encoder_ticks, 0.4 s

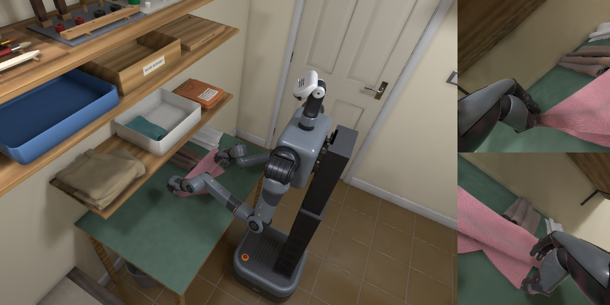R joints -2 12 -46 101 -30 -73 67, 469 -72 65, 5 -2 -100, 96 -26 6, 48, tips 17 14 124, 26 79 125, 6 80 125, -15 79 121. L joints -3 14 -11 102 6 -44 9, 580 245 103, 27 -3 -96, -96 11 -27, 0, tips 16 -36 124, 24 -52 125, 6 -51 126, -13 -48 121. Torso joints 747. Base. Camera -58 998 1365, 29 -64 -71, -88 -47 7
2021,2187,1528,3197,1710,1221,2806,48,17,14,124,26,79,125,6,80,125,-15,79,121,2013,2209,1921,3209,2119,1549,2152,0,16,-36,124,24,-52,125,6,-51,126,-13,-48,121,747,0,0,2048

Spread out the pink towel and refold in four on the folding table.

2031,2187,1484,3156,1684,1199,2905,42,17,20,124,26,75,125,6,78,125,-15,77,121,2014,2209,1921,3209,2119,1549,2152,0,22,-71,107,22,-28,114,6,-39,119,-13,-48,121,747,0,0,2048
